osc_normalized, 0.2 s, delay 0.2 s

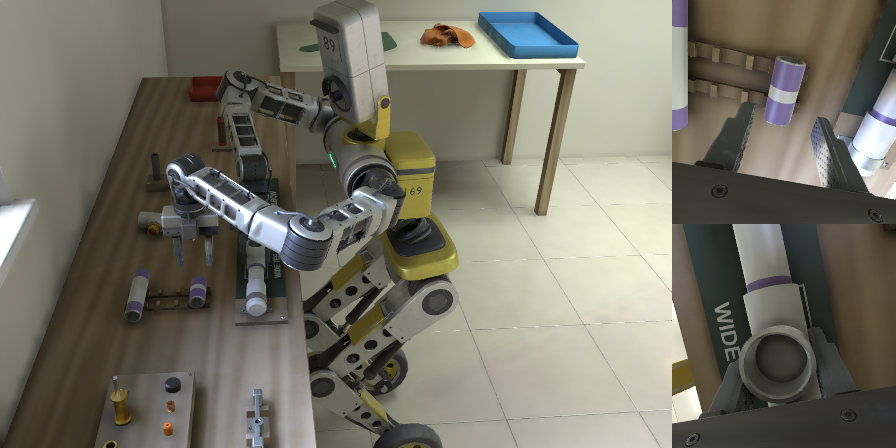R 320 148 32, 3 35 -93, 100 -9 0, 41. L 456 242 106, 0 0 -100, -100 9 0, 49. Base. Camera 425 1508 953, -18 -84 -52, -98 20 2

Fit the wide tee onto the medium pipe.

[0.003, -0.078, -0.036, -0.063, 0.005, -0.014, 0.44, 0.001, 0.002, -0.001, 0.000, 0.000, 0.000, 0.11, 0.000, 0.005, 0.003]
